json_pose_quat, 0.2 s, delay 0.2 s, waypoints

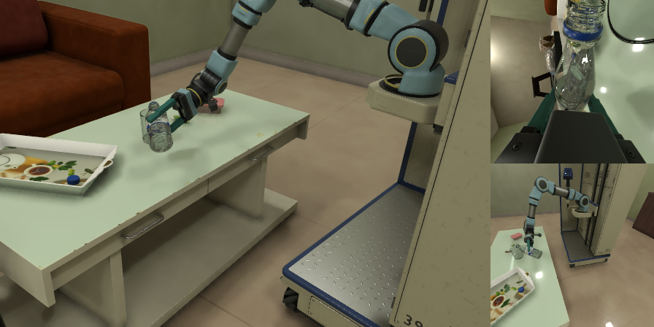R 547 -650 107, 93 4 -36, -36 6 -93, 54. Camera 1264 296 630, -67 -57 -47, -67 74 6
{"arm": {"position": [0.547, -0.650, 0.107], "rotation": [0.424, -0.573, 0.593, -0.373], "gripper": 0.054}}

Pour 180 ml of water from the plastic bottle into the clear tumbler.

{"arm": {"position": [0.549, -0.650, 0.116], "rotation": [0.461, -0.547, 0.598, -0.362], "gripper": 0.052}}
